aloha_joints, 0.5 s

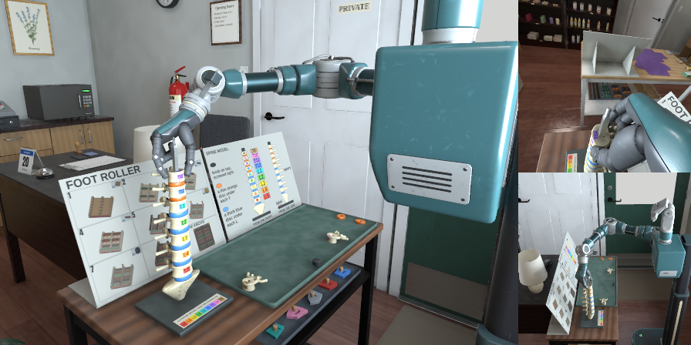R joints 94 22 -94 84 122 -51 -4, 512 139 320, -39 20 -90, 44 90 1, 18, tips 16 25 124, 15 70 125, 6 45 63, -10 43 56, -22 42 51. Torso joints 741. Base. Camera -90 606 522, 61 -75 -27, -78 -63 -1
[1.639, 0.377, -1.647, 1.463, 2.130, -0.889, -0.065, 0.18, 0.016, 0.025, 0.124, 0.015, 0.070, 0.125, 0.006, 0.045, 0.063, -0.010, 0.043, 0.056, -0.022, 0.042, 0.051, 0.741, 0.000, 0.000, 0.000]

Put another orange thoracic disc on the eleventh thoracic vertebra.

[1.639, 0.377, -1.647, 1.464, 2.129, -0.888, -0.064, 0.73, 0.015, -0.012, 0.123, 0.015, 0.105, 0.124, 0.006, 0.044, 0.073, -0.010, 0.040, 0.062, -0.021, 0.039, 0.058, 0.741, 0.000, 0.000, 0.000]
